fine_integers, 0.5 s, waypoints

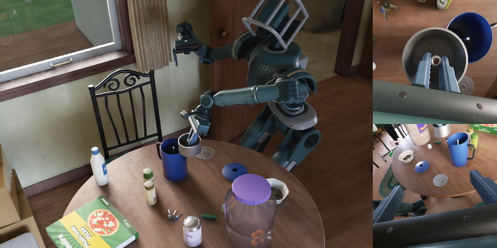R 381 -201 347, 20 88 -42, 97 -25 -7, 110. L 539 235 226, 40 -4 -92, -10 -100 1, 15. Base. Camera 956 1509 1317, -24 -76 -60, -94 34 -5
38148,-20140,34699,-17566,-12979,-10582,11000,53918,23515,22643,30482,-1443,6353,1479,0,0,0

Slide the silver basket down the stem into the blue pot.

38101,-20135,34713,-17553,-12980,-10591,11000,58737,16068,21729,30368,-1943,6611,0,-26,9,1
